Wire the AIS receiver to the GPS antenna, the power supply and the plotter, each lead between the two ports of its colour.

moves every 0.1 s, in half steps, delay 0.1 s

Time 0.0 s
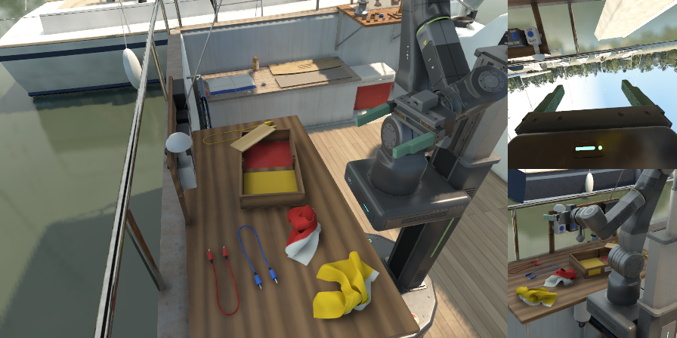C541 R555592373407521469530494405110e601532468

hold
B498496500
B492486500
B484473500
B477462499
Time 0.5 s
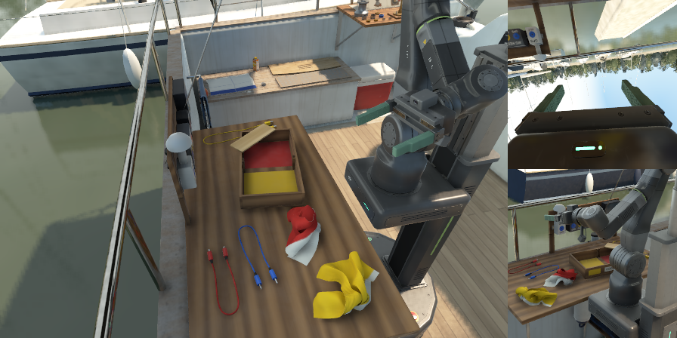C541 R557592379407521469530495405110e604532474

B472455499
B471452499
B472453500
B476460500
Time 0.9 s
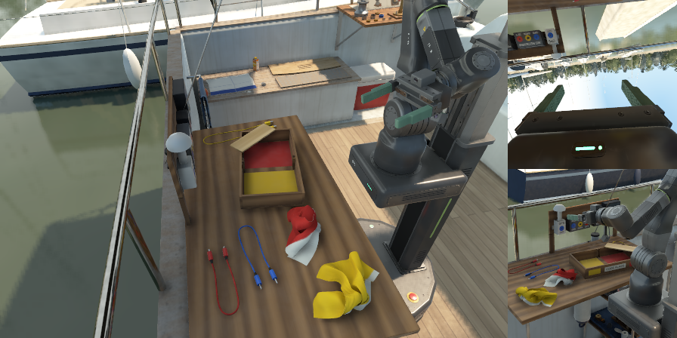C541 R566592402407521469530494405110e613532496

B482470500
B489482499
hold
hold
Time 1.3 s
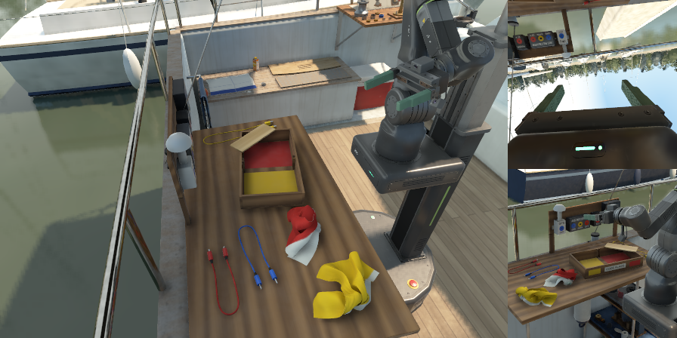C541 R570592413407520469530494405110e617532506

hold
R498500501
hold
hold
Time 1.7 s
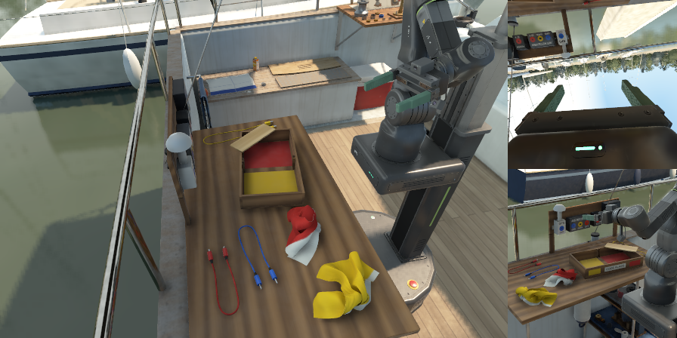C541 R570592412407521470530494405110e617532505

hold
R490502503495508494460
R479506506491518487460
R469508509485526483460
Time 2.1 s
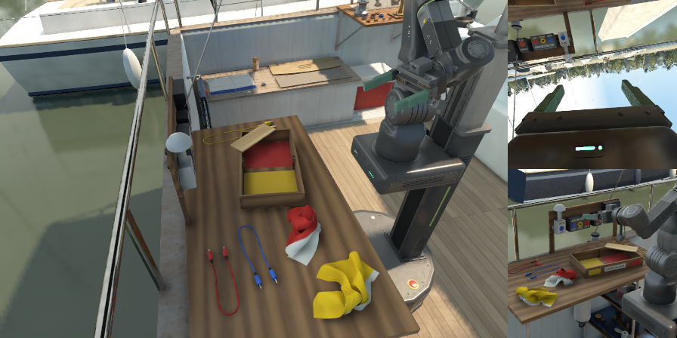C541 R568592412406524475523490403110e618532504

R463508512478532480500
R458508515471538479460
R454510515466542482460
R454510515464544487463
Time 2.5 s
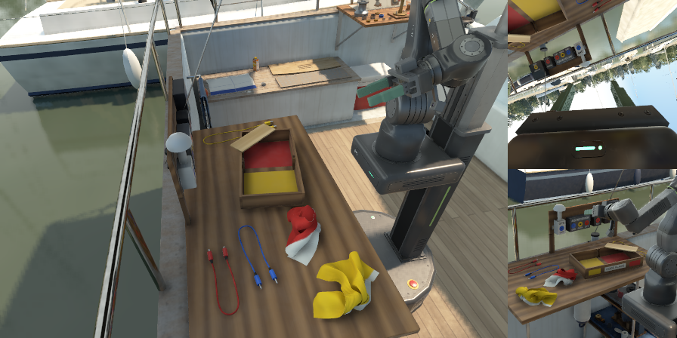C541 R559594415407535495493468406047e622529497

R455510517463544490500
R454510519463544494500
R453512522465546498500
R454512524464546500500
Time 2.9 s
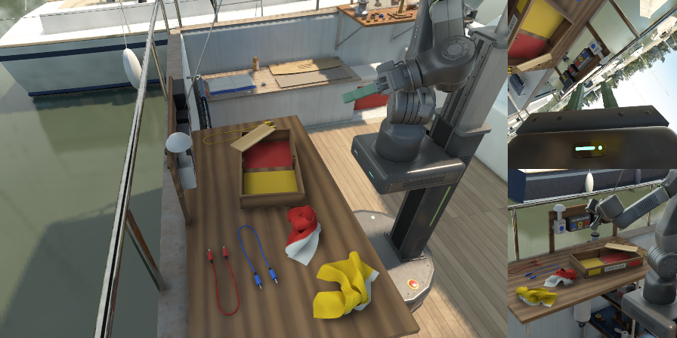C541 R548597420410542516462445426032e624527485

R455514523464546500500
R456514527465548502500
R456516529468548503500
R457518531469546505500
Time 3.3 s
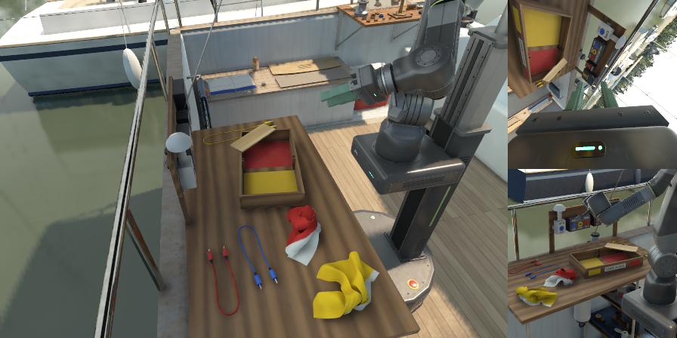C541 R539600425419547535442429461032e622526474

R457518531468546507500
R457520535467548510500
R458522537470548511500
R461522538471548513500
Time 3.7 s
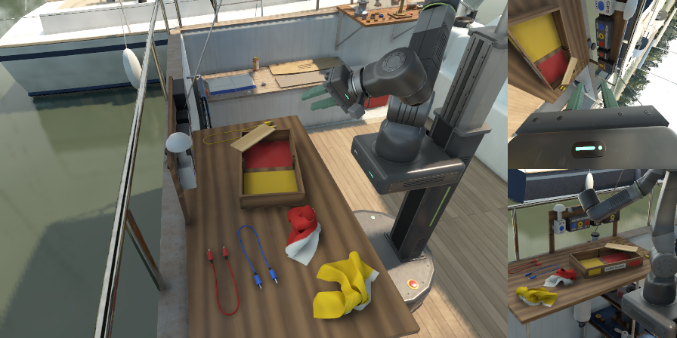C541 R529605433431553550440420501032e617526464

R462522540471550513500
R463522541473550514500
R464524543476550515500
R465526545477550516500
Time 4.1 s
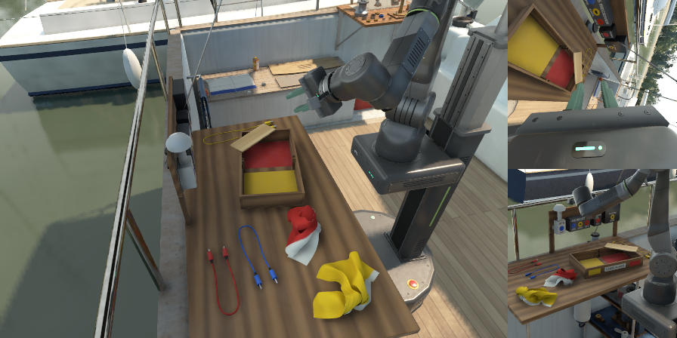C541 R521610441447558562456419539032e609528457

R467528546478550518500
R468528548481550519500
R469528549481550519500
R470530551481550519500
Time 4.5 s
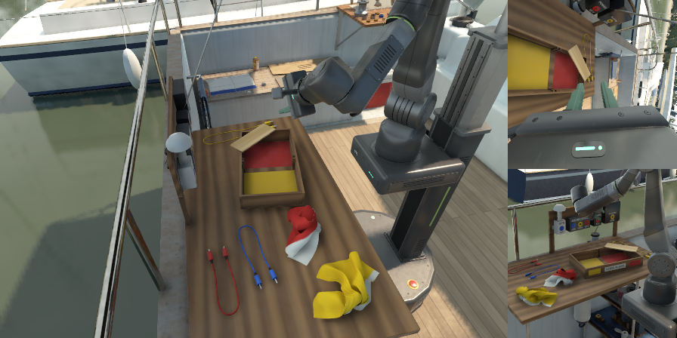C541 R513616452465563570488423563032e598530452

R474530554481552521500
R476530555484552522500
R476532555486552521500
R477532557489552522500
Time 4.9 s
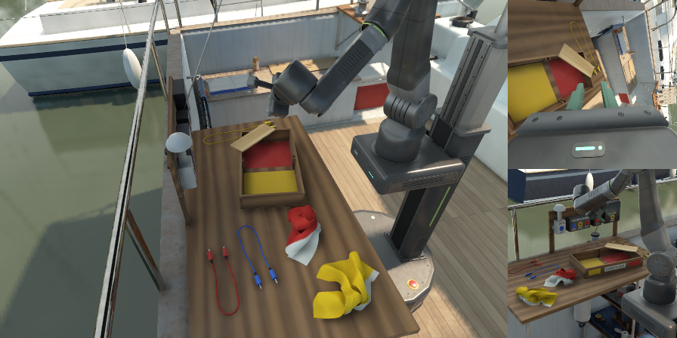C541 R507624464483568572526433569032e587533450

R480532557491552522500
R483534558491552522500
R485536559492552520500
R486536561493554522500
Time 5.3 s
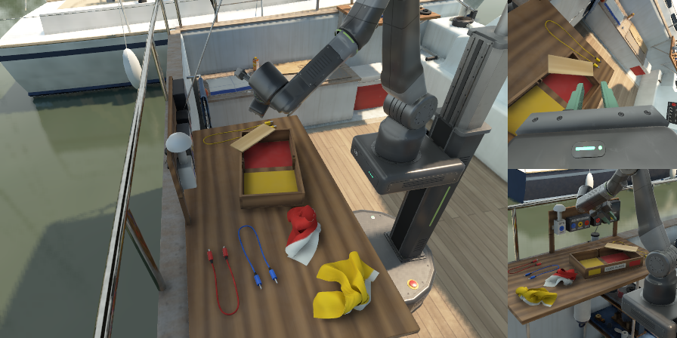C541 R503631476501571570562444555032e576538452

R489536562493554522500
R492536563495554521500
R493538564498554521500
R494538564499554521500
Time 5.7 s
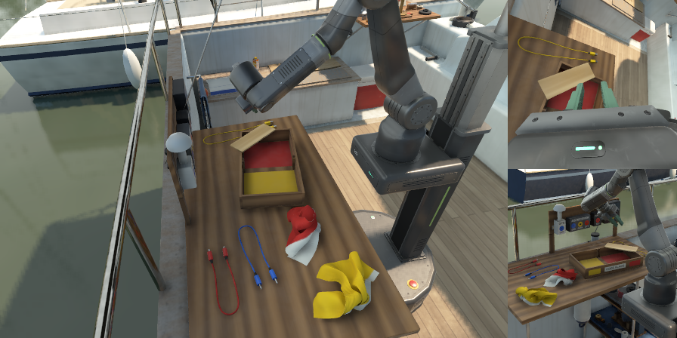C541 R500640490517575564587458525032e564543457

R499538564501554520500
R500540565503554519500
R502540564503554519500
R504540565503554519500
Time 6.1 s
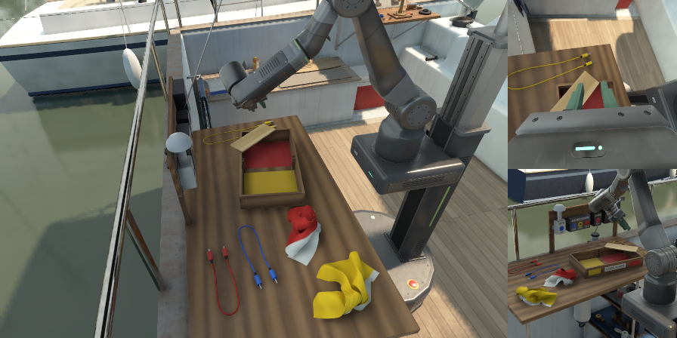C541 R500649504532578554595472485032e555549465

R507540566504554516500
R509542565506554515500
R510542564506556515500
R513542565507556514500
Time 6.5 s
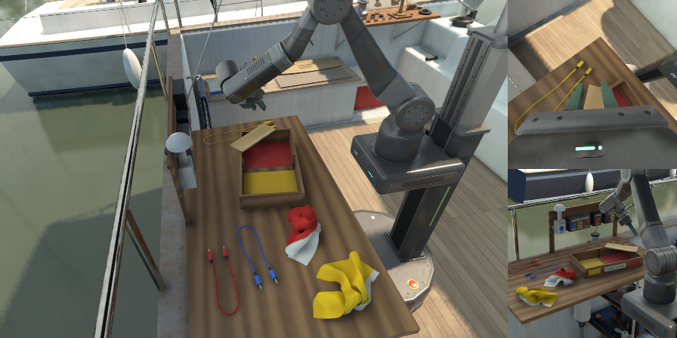C541 R501658519543581541583484446032e547555475

R513542565509554513500
R512542563509552513500
R513540561510550511500
R513544552509544509500
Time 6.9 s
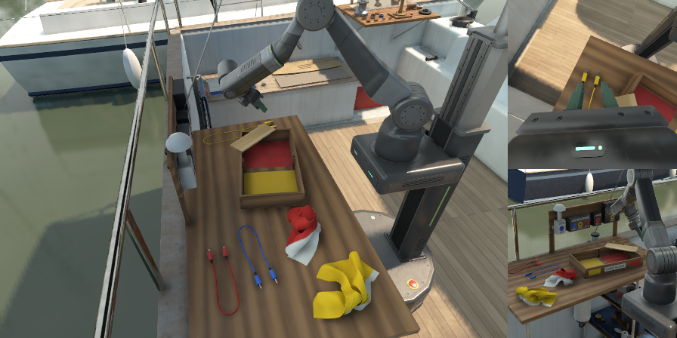C541 R504668533549582528555495417032e541563487

R511546539508534507500
R510546524505518504500
R510542511503506501500
R510534502
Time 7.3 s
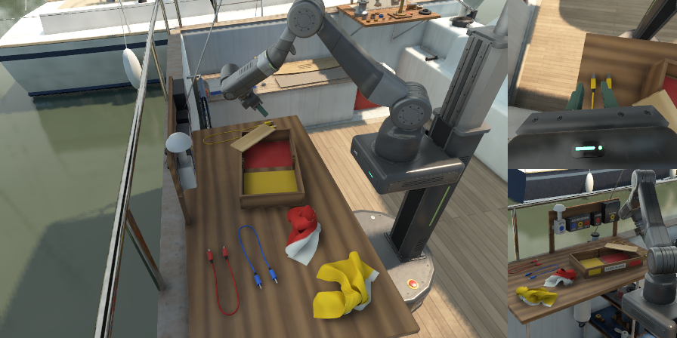C541 R506678539551583522541500409032e537570493

R506520499
R504508500
R502502499
hold
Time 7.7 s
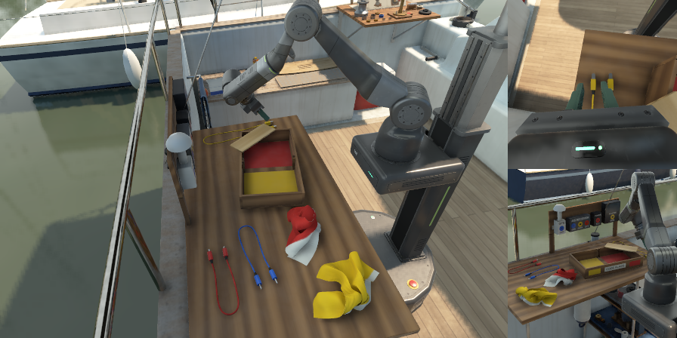C541 R506682540551583523541500409032e536571494

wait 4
R504496498
hold
R503496496
hold
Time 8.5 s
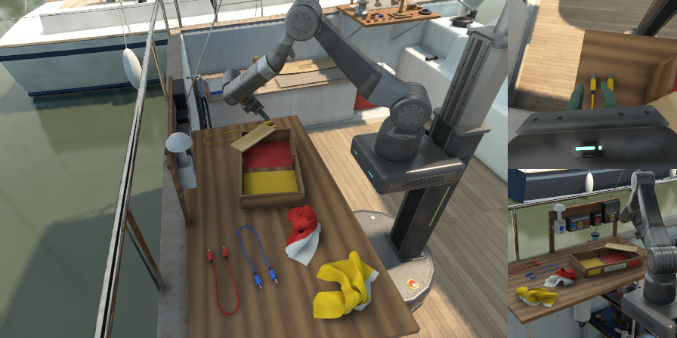C541 R506681540551583523541500409032e536571494

hold
R506514499500506500500
R510528502501512497500
R510532502501510497500
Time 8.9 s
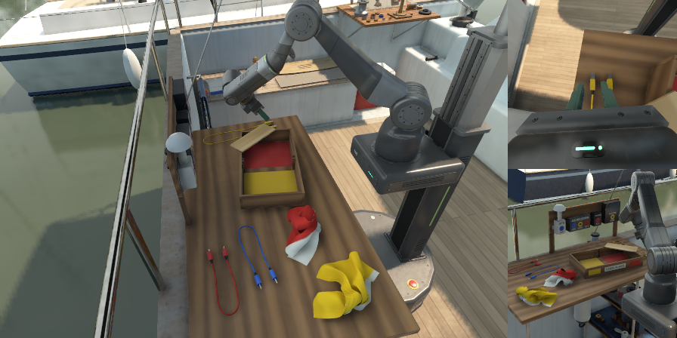C541 R507683539552583521538500407032e535573495

R507530501502506499500
R506522499
R506514499500502500500
R504508498
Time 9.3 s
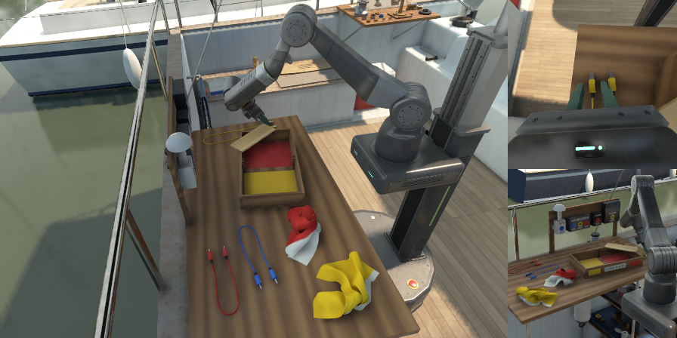C541 R508689540554582520534500406032e533576496

R502502499
hold
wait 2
R504498498500500500468
hold
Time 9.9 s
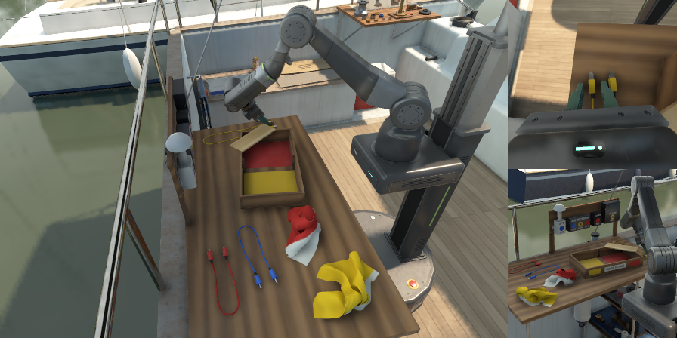C541 R508690540554582519534500406032e533577496

hold
hold
hold
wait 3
R499476498
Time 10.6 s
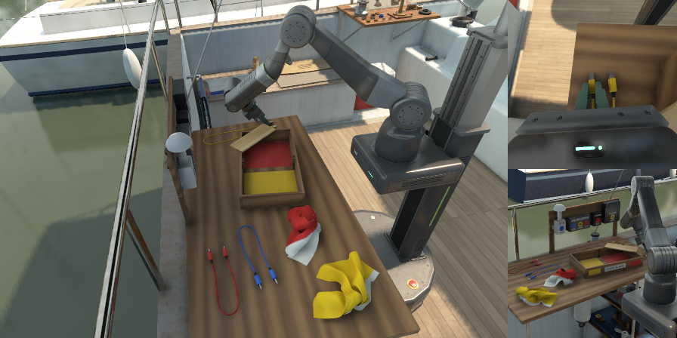C541 R508690540554582519534500406011e533577496

R499450498
R497428495499496498500
R495414494500490496500
R491410491502478490500
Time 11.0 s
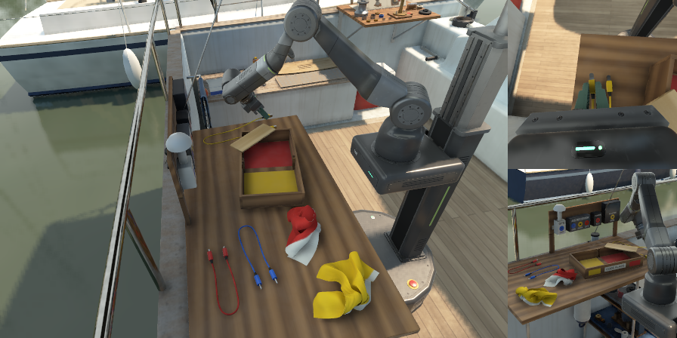C541 R507676539554581521537499407011e537569494

R489414488501464484500
R488430486502454479500
R486444487504452478500
R486454487504452478500
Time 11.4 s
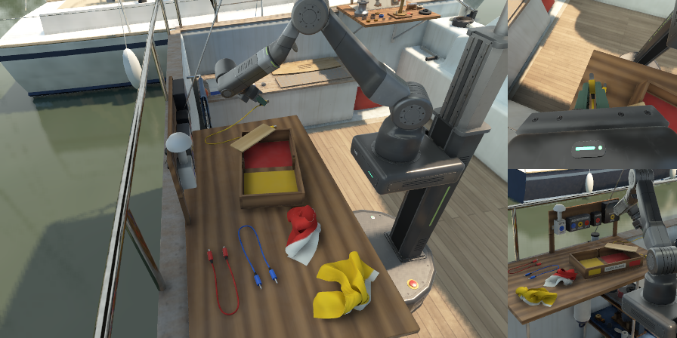C541 R504661537556573540564493423011e540564486

R486454485504450478500
R484454481506450477500
R479454477506452477500
R477456476505454475500
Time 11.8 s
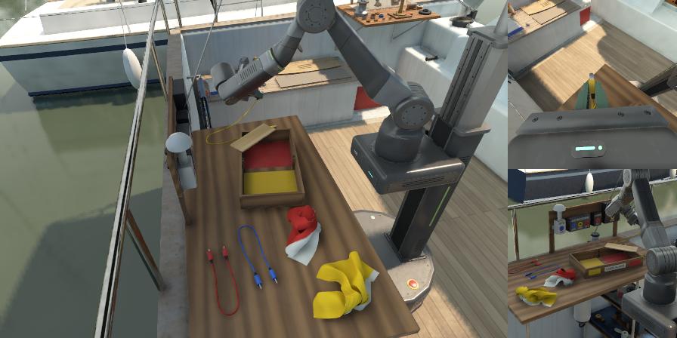C541 R500651533549562562585482451011e542560478

R476458474507454474500
R474462471507454474500
R472464467506454472500
R470466464508456471500
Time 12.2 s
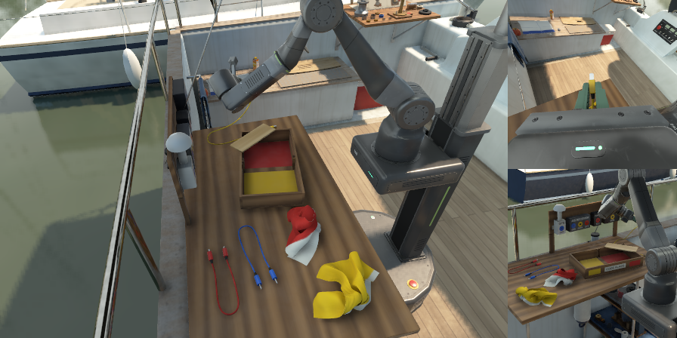C541 R493642527535550580592465482011e544558470

R468470460510456472500
R469472457510456472500
R469474453512456471500
R469480448512456471500
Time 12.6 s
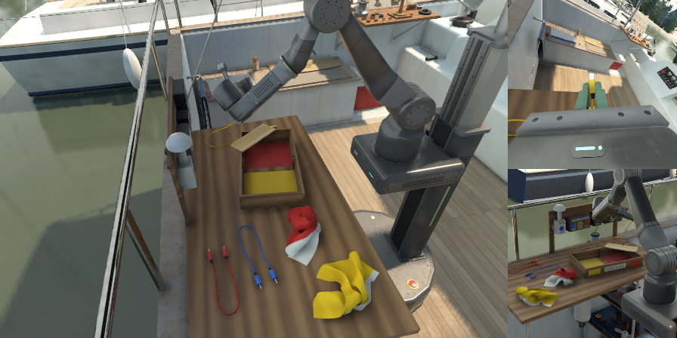C541 R486636517515537592583445508011e546556463

R470484446514458470500
R471486443514458470500
R471490439516458469500
R473494433518460469500
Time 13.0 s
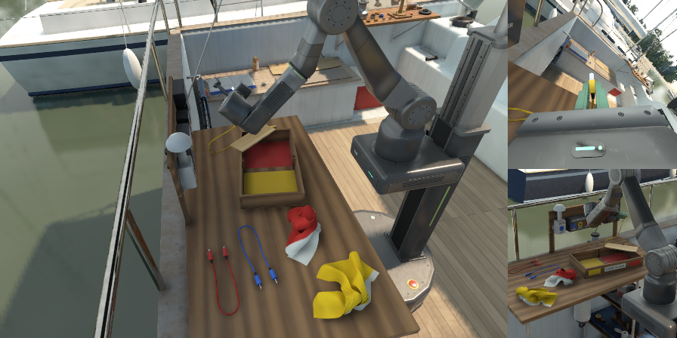C541 R479633504492526596563426525011e548555456

R473498430519460470500
R476500427519460472500
R480504425521460471500
R482508421522460473500
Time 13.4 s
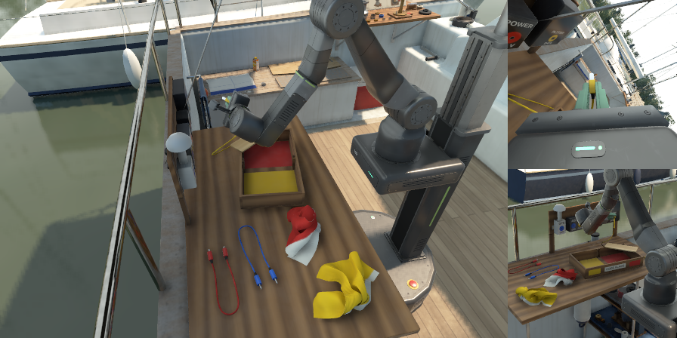C541 R473634488467516593536411527011e549556449

R485510418522460473500
R488512416525460474500
R489516413527462475500
R487520412530464480500
